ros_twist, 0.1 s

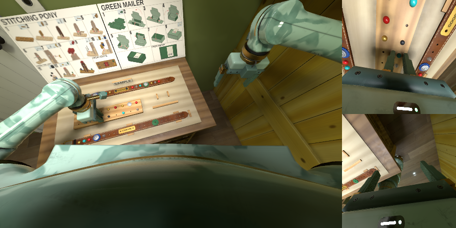R 409 -240 1028, -1 0 -100, 0 -100 0, 110. L 317 344 883, -1 0 -100, -96 -28 1, 22. Base. Camera 110 0 1397, 40 0 -92, 0 -100 0

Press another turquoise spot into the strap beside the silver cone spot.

right_twist: {linear: {x: 0.000, y: 0.000, z: 0.000}, angular: {x: 0.00, y: 0.00, z: 0.00}}
right_gripper: {position: 0.110}
left_twist: {linear: {x: -0.003, y: 0.000, z: -0.002}, angular: {x: 0.00, y: 0.00, z: 0.00}}
left_gripper: {position: 0.000}
cmd_vel: {linear: {x: 0.000, y: 0.000}, angular: {z: 0.00}}
